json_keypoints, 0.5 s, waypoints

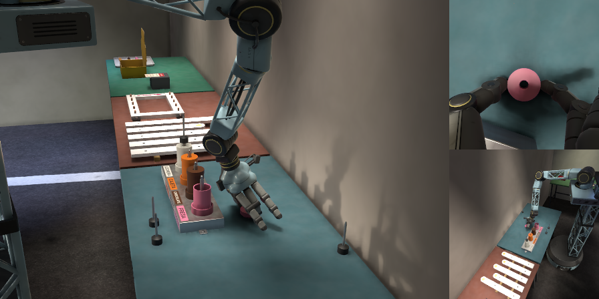R 656 54 807, 37 1 -93, 7 -100 2, 56, tips 0 -41 176, 30 124 157, 0 38 178, -30 124 157. Camera -91 -1154 1576, 44 81 -37, 88 -48 1
{"arm": {"points": [610.7, 52.8, 917.8, 653.0, 91.9, 806.0, 658.1, 16.1, 807.1], "thumb": [0.0, -40.8, 175.8], "index": [30.3, 124.2, 157.3], "middle": [0.0, 38.5, 177.6], "ring": [-30.3, 124.2, 156.7]}}

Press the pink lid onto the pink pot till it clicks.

{"arm": {"points": [599.7, 54.5, 947.2, 642.6, 83.4, 835.5, 646.7, 28.9, 836.4], "thumb": [0.0, -13.1, 167.9], "index": [30.3, 117.2, 163.3], "middle": [0.0, -2.7, 163.8], "ring": [-30.3, 117.4, 162.7]}}
